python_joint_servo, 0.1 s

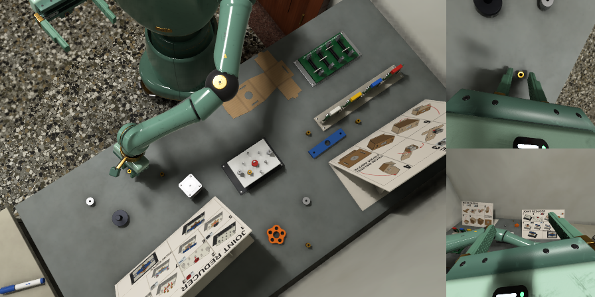R joints 112 44 -49 135 -131 70 20, 440 -32 519, 60 78 -15, 79 -57 22, 110. L joints 92 8 -95 63 -127 68 8, 661 -12 33, 32 -22 -92, -55 -83 1, 32. Torso joints 202. Base. Camera 806 327 1241, -22 -4 -98, -18 98 0
right.servo_j([1.950, 0.771, -0.847, 2.358, -2.289, 1.227, 0.357])
right.gripper.move(0.110)
left.servo_j([1.609, 0.131, -1.654, 1.099, -2.212, 1.185, 0.147])
left.gripper.move(0.032)
torso.move(0.202)
base.move(0.000, 0.000, 0.000)

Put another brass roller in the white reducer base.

left.servo_j([1.589, 0.119, -1.655, 1.071, -2.215, 1.164, 0.143])
